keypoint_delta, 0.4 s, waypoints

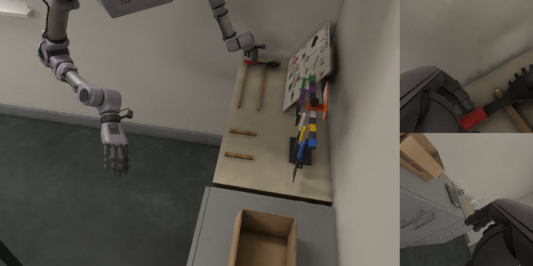R -287 925 744, -17 85 -49, 52 -35 -78, 96, tips 15 -12 123, 26 105 124, 5 106 125, -16 106 122, -40 102 103. L 282 1122 1608, 16 99 -2, -21 1 -98, 31, tips 15 -24 124, 23 -70 125, 5 -70 125, -11 -40 66, -27 -37 59. Base. Camera 1148, -1 72 69, 100 1 0

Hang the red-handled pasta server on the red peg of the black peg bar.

R500500500 L501504500503499509499499491t499497500i500501500m500502501r500500500l500500501 B500500500
